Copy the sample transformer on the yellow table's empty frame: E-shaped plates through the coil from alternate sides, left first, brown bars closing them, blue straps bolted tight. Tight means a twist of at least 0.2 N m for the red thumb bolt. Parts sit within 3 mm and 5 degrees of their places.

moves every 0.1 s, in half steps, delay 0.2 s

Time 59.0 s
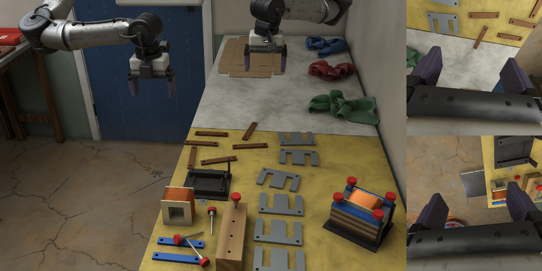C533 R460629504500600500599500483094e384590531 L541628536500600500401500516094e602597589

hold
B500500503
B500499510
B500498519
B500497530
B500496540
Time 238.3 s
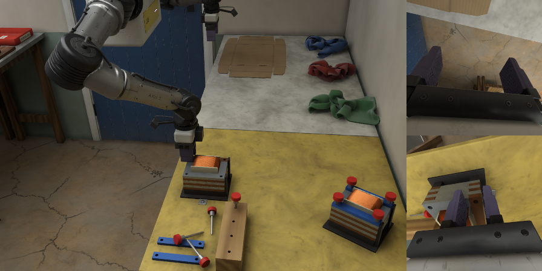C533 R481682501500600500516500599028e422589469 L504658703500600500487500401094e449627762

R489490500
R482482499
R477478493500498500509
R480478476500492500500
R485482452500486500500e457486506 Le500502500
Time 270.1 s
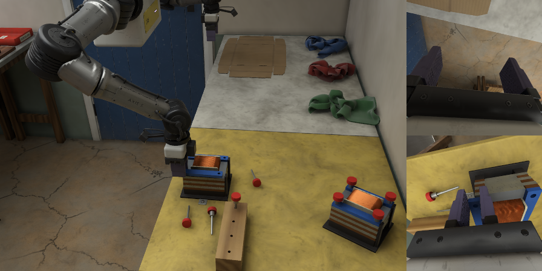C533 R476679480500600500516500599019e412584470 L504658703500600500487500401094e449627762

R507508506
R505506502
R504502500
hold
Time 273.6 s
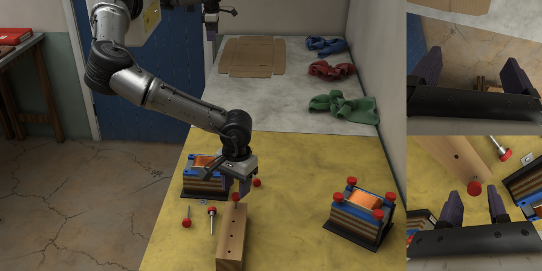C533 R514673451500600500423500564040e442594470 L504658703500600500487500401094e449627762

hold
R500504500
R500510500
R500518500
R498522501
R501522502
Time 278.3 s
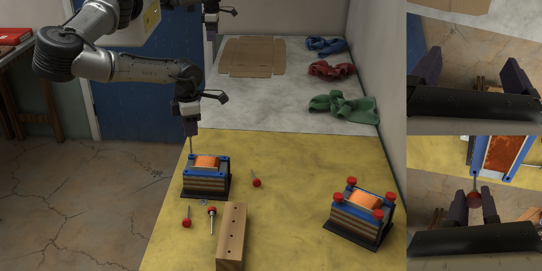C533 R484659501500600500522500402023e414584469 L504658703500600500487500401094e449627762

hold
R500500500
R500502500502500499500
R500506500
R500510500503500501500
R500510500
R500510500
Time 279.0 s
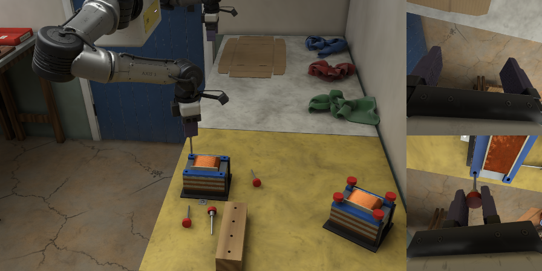C533 R484660501500600501521501402023e414584469 L504658703500600500487500401094e449627762

R500512500
R500512500
R500512500
R500512500
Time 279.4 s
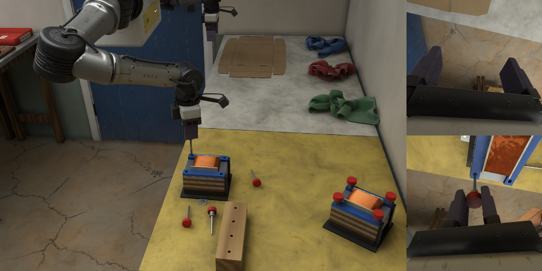C533 R484662501500600501521501402023e415585469 L504658703500600500487500401094e449627762

R500512500
R500512500
R500512500
R500512500
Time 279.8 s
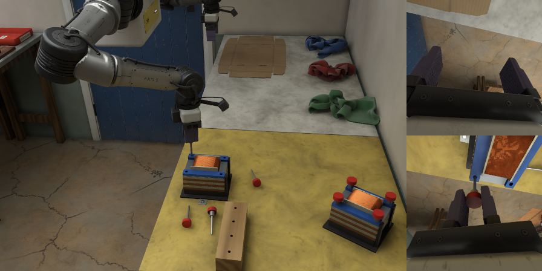C533 R484665501500600501521501402023e416585469 L504658703500600500487500401094e449627762

R500510500
R500510500
R500512500
R500512500
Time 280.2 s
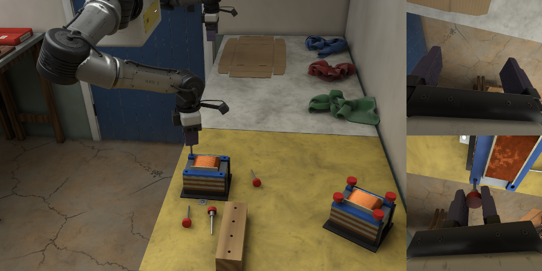C533 R484667501500600501521501402023e417586469 L504658703500600500487500401094e449627762

R500512500
R500512500
R500512500
R500512500
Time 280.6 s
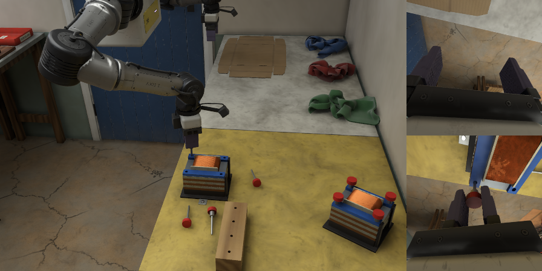C533 R484670501500600501521501402023e418586469 L504658703500600500487500401094e449627762

R500512500
R500512500
R500510500
R500510500
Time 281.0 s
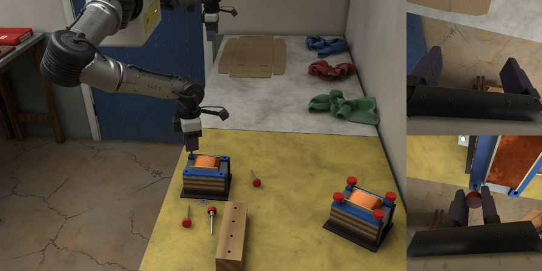C533 R484672501500600501521501402023e420587469 L504658703500600500487500401094e449627762

R500510500
R500510500
R500506500
hold
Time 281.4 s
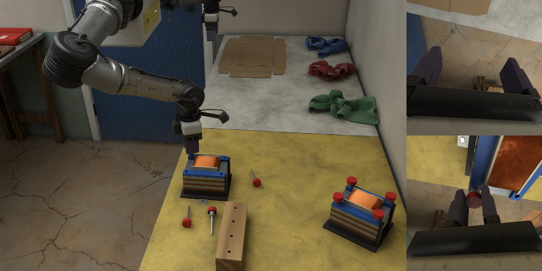C533 R484675501500600501521501402023e421588469 L504658703500600500487500401094e449627762

hold
R500500500497500499500
R500500500497508499500
R500500500497544499500
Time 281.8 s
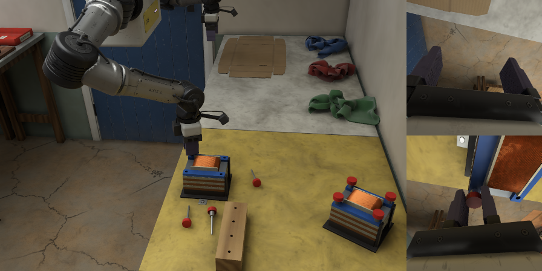C533 R484675501500600501521501402023e421588469 L504658703500600500487500401094e449627762

R500500500498586501500
R500500500498608501500
R500500500498612501500
R500500500498614501500
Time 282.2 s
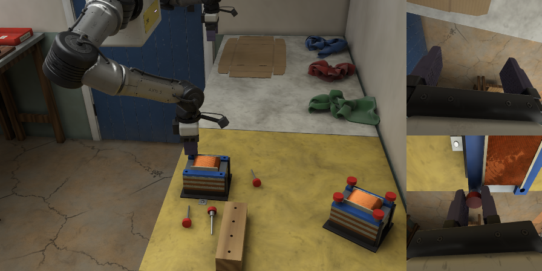C533 R484675501500600500481500402023e421588469 L504658703500600500487500401094e449627762

R500500500498614501500
R500500500498614501500
R500500500498612501500
R500500500498612501500
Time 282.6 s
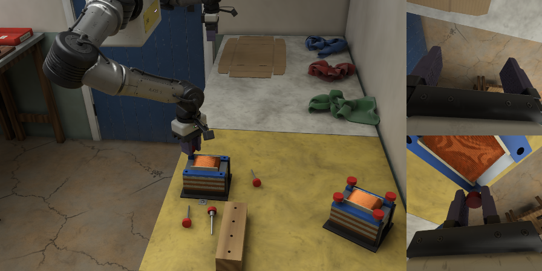C533 R484675501500600500416500446023e421588469 L504658703500600500487500401094e449627762

R500500500500614500500
R500500500500614500500
R500500500500614500500
R500500500500614500500
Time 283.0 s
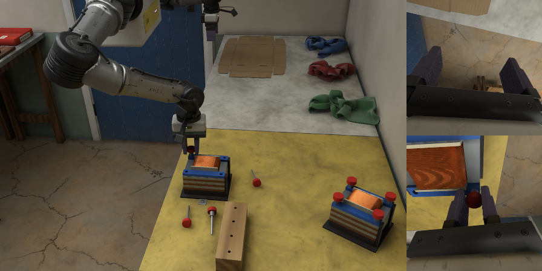C533 R484675501500600500403500523023e421588469 L504658703500600500487500401094e449627762

R500500500502614499500
R500500500502612499500
R500500500500614500500
R500500500500614500500
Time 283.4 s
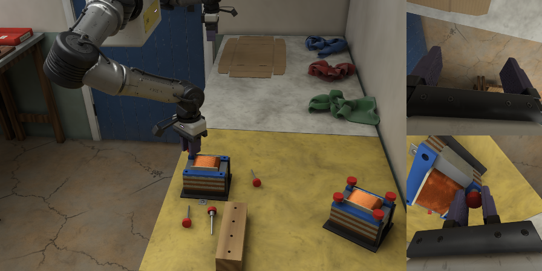C533 R484675501500600500450500586023e421588469 L504658703500600500487500401094e449627762

R500500500502614499500
R500500500502614499500
R500500500500614500500
R500500500502614499500
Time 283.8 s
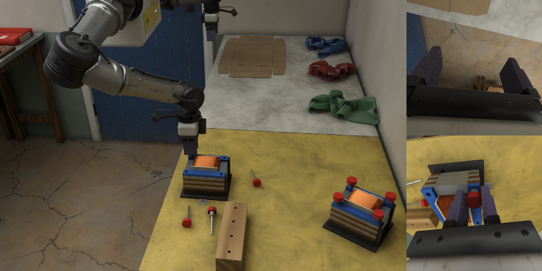C533 R484675501500600500528500596023e421588469 L504658703500600500487500401094e449627762

R500500500502614499500
R500500500500614500500
R500500500500612500500
R500500500502612499500
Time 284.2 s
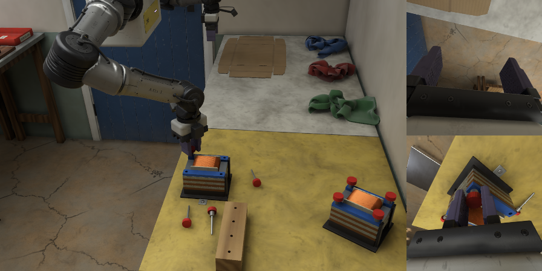C533 R484676501500600500589500546023e421587469 L504658703500600500487500401094e449627762

R500500500500614500510
R500500500500616500507
R500500500500606500500
R500500500500568500500
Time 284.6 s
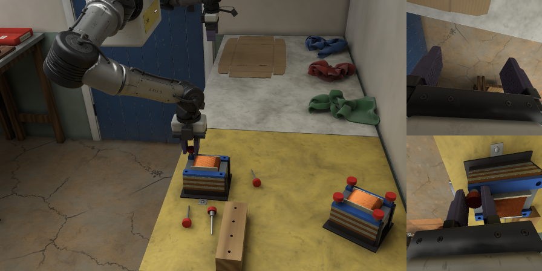C533 R484676501500600500594500467023e421587469 L504658703500600500487500401094e449627762

R500500500500528500500
hold
hold
hold
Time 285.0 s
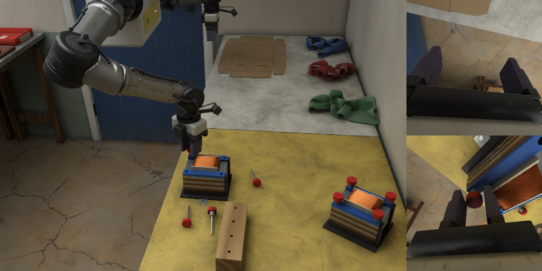C533 R484676501500600500573500432030e421587469 L504658703500600500487500401094e449627762

hold
R500500500500452500500
R500500500500408500500
R500500500500386500500
R500500500500384500500
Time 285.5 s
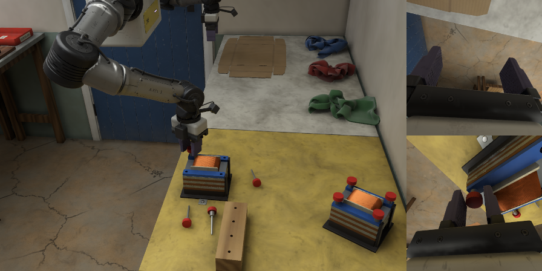C533 R484676501500600500591500458030e421587469 L504658703500600500487500401094e449627762

R500500500500384500500
R500500500500384500500
R500500500500384500500
R500500500500384500500
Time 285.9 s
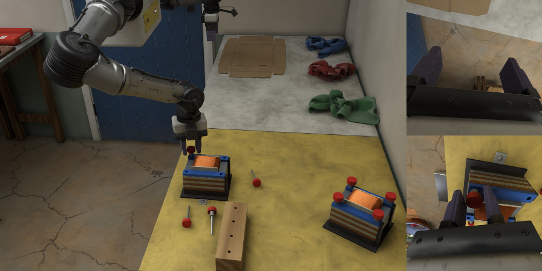C533 R484676501500600500592500538030e421587469 L504658703500600500487500401094e449627762

R500500500500384500500
R500500500500384500500
R500500500500382500500
R500500500500384500500
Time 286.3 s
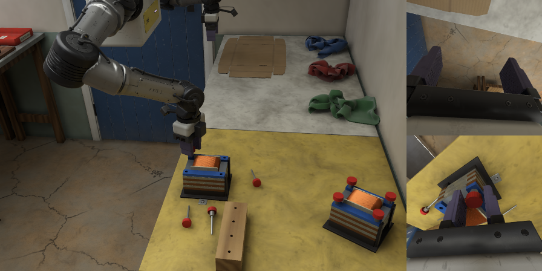C533 R484676501500600500534500594030e421587469 L504658703500600500487500401094e449627762

R500500500500384500500
R500500500500384500500
R500500500500384500500
R500500500499384498500
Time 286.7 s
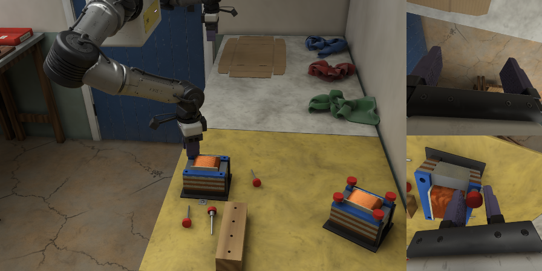C533 R484676501500600500454500589030e421587469 L504658703500600500487500401094e449627762

R500500500499384498500
R500500500500384500500
R500500500500384500500
R500500500500384500500
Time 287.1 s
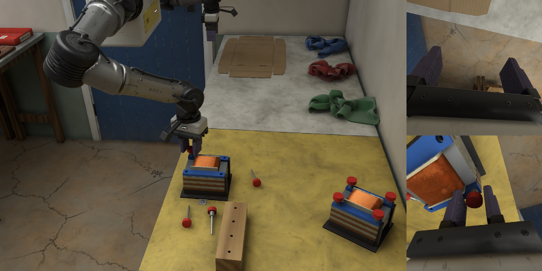C533 R484676501500600500403500526030e421587469 L504658703500600500487500401094e449627762

R500500500500384500500
R500500500500384500500
R500500500500384500500
R500500500499384498500
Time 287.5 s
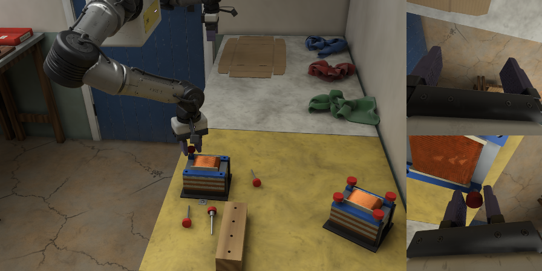C533 R484676501500600500416500446030e421587469 L504658703500600500487500401094e449627762

R500500500499384498500
R500500500500384500500
R500500500500384500500
R500500500500392500500
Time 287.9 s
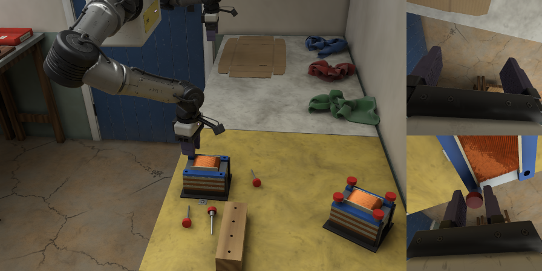C533 R484676501500600500483500401030e421587469 L504658703500600500487500401094e449627762

R500500500500430500500
R500500500500472500500
hold
R500500500500500500470
